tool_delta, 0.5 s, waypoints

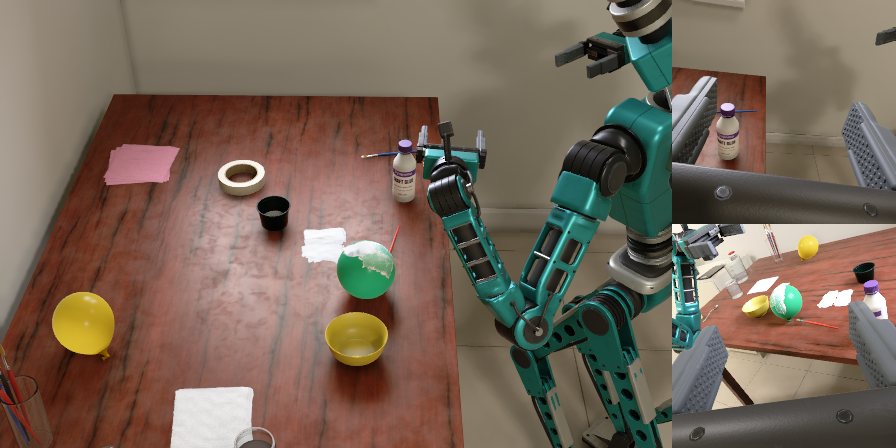R 504 1000 1780, -86 9 -50, -48 20 86, 91. L 202 973 1463, 12 8 99, 99 4 -13, 94. Camera 2075, -1 63 78, 100 2 0

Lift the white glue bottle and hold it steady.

R499517537490476546496 L400459616518483494500
